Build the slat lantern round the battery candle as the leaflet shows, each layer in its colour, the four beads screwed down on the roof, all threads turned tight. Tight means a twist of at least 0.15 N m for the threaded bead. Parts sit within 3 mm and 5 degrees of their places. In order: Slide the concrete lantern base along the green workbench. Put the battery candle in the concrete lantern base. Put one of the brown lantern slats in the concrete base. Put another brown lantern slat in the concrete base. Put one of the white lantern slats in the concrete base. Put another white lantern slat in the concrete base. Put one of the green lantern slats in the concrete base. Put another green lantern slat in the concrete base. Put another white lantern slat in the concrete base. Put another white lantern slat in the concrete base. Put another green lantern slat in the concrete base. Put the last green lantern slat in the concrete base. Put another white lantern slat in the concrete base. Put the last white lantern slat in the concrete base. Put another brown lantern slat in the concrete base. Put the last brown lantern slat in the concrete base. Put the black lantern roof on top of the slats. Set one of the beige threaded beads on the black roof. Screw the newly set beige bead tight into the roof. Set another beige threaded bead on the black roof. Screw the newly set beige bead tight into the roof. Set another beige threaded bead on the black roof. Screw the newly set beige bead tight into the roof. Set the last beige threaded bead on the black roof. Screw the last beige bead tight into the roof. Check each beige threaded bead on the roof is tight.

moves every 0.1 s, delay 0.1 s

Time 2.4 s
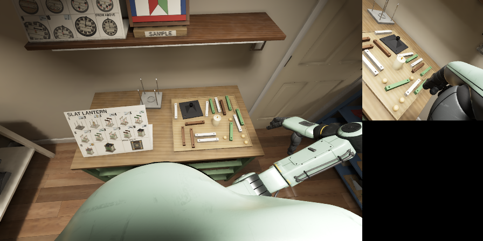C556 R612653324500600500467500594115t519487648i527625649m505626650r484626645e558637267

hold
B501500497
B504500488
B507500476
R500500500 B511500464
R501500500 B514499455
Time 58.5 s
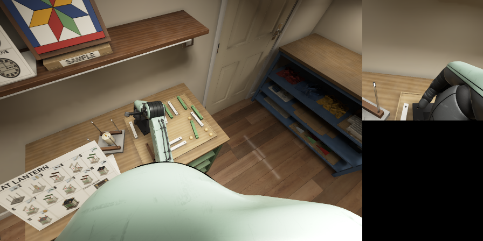C556 R439670363458590489476500597013t519534649i521578650m508552590r486549580e489659266

R550505495499493500500
R550505495500493499500
R549506495500493499500
R549506495500493499500
R549505495500493499500
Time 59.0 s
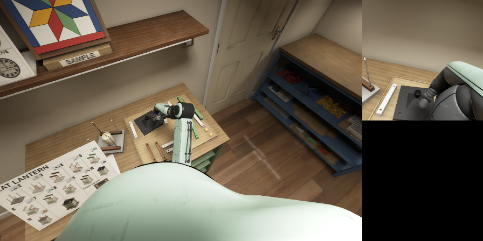C556 R469673359460590484462499593013t519534649i521578650m508552590r486549580e498660264

R549505495500493499500
R549505495499493499500
R544505496499494499500
R536504497500495499500
R520502498
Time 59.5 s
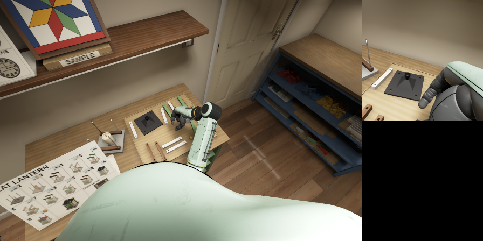C556 R494676356462590480451499587013t519534649i521578650m508552590r486549580e506658269

hold
hold
R499500500
hold
R501504500e500504501
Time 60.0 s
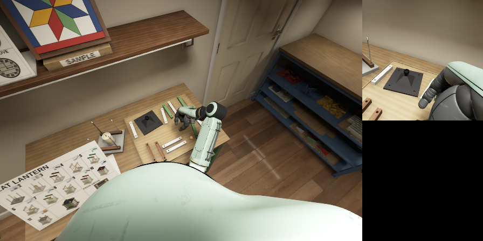C556 R496676356463591480451500587013t519534649i521578650m508552590r486549580e507658269

R500511500e500510501
R499517500e500517500
R499523500e500520500
R500526500e499521499
R501522500e500520500
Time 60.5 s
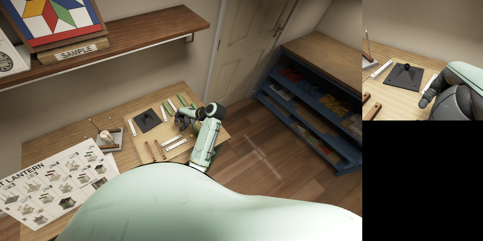C556 R496677356463591479451500587013t519534649i521578650m508552590r486549580e507657269

R501520500e500520500
R500520500e500520500
R499519500e500520501
R500520500e500520501
R500520500e500520500
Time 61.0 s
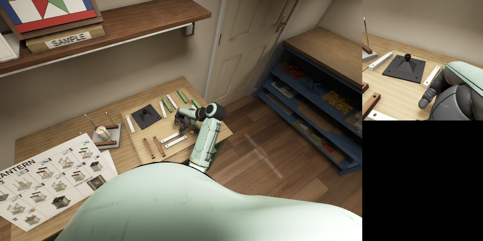C556 R496677356463591479451500587013t519534649i521578650m508552590r486549580e507658269

R500519500e500520500
R500516500e500520502
R500511500e501517503
hold
hold
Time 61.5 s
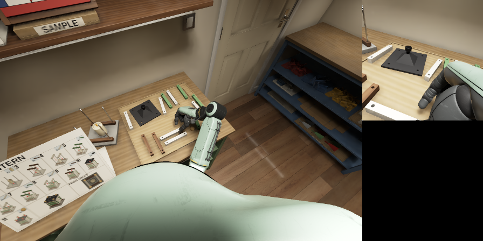C556 R496675356463591480451500587013t519534649i521578650m508552590r486549580e507657269

hold
hold
hold
R500510500
R499520500500499499500
R499523500
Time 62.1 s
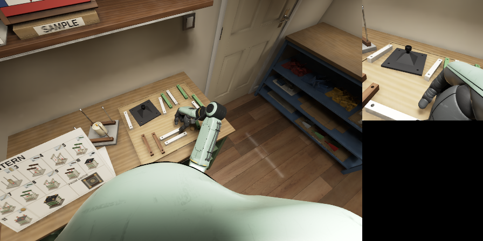C556 R496677356463591479451500587013t519534649i521578650m508552590r486549580e507658269

R500520501
R500512501
hold
hold
hold
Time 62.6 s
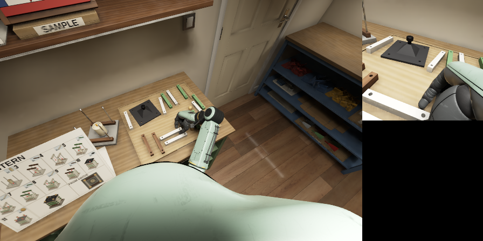C556 R496685356464591479450500587013t519534649i521578650m508552590r486549580e506659267

Rt500505500i500497500
Rt500506499i500496500
Rt500506499i500496500
Rt500505500i500496500
Ri500495500
Rt501503499i501495499m500500499r500500499
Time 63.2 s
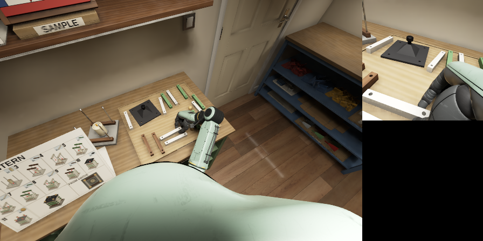C556 R496685356464591479450500587005t519540649i521574650m508552590r486549580e506659267

Rt502509496i502489496m500500496r500500496
Rt502515494i503485494
R499492501m500500496r500500496
R497476502t501516495m500500496r500500497
R490466508499499500500i502486496m500500496r500500497
